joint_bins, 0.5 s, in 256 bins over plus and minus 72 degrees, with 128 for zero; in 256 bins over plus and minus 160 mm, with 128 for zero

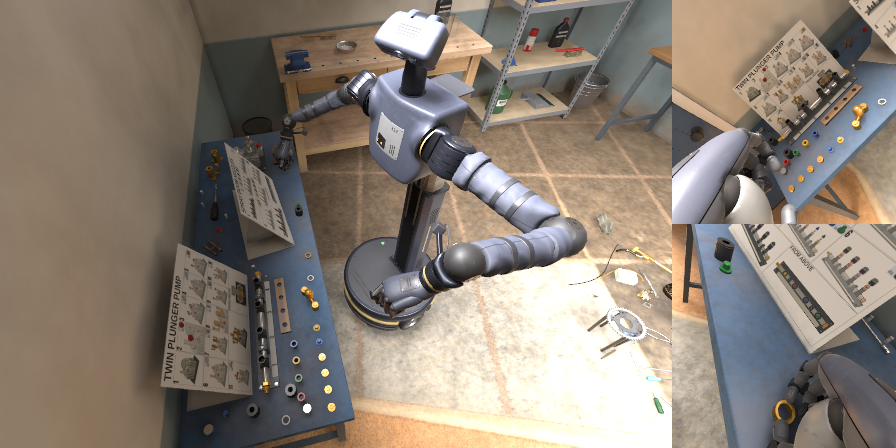R joints -34 54 22 83 101 -55 -66, 319 -520 801, -5 12 -99, 87 50 2, 9, tips 17 29 107, 18 63 108, 7 43 66, -10 41 59, -21 40 54. L joints 111 99 -95 109 104 -71 -19, 420 460 1153, 0 0 -100, -88 48 0, 23, tips 17 -21 106, 16 -73 108, 6 -44 74, -10 -40 66, -21 -39 60. Torso joints 771. Base. Camera 685 697 1860, -29 -57 -77, -87 49 -4

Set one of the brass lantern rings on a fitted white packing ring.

122 130 135 134 128 126 133 0 128 128 128 128 128 128 128 129 127 127 128 127 128 129 127 128 128 128 128 128 128 128 61 128 128 128 128 128 128 128 128 128 128 128 128 128 128 128 128 128 128 128
